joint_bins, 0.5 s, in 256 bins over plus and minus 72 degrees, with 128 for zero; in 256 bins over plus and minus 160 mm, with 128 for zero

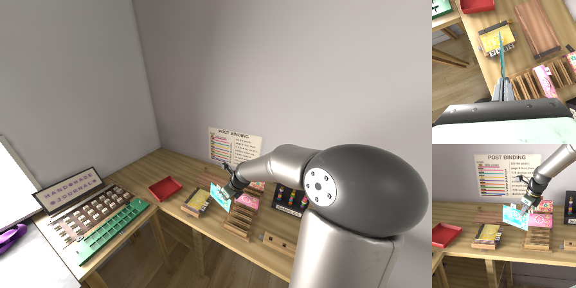R joints 35 10 35 123 19 29 -54, 507 32 204, 36 24 -90, 60 -80 3, 2. Torso joints 475. Base. Camera 23 139 736, 88 -11 -46, -12 -99 0

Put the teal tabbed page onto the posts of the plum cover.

96 127 112 131 101 110 197 0 128 128 128 128
